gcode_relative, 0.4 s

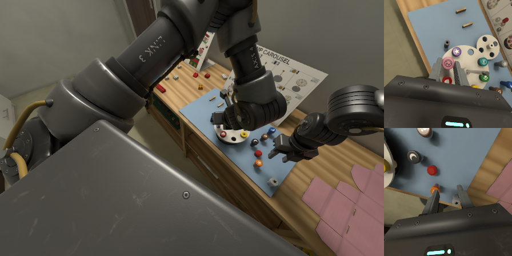R 452 -150 109, 0 0 -100, 26 -97 0, 43. L 479 119 139, 45 35 -82, 61 -79 0, 29. Camera 110 38 597, 47 30 -83, 54 -84 0

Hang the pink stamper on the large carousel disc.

T2 G91 G1 X1.0 Y0.0 Z-22.6 A0.0 B0.0 C0.0 S20.7
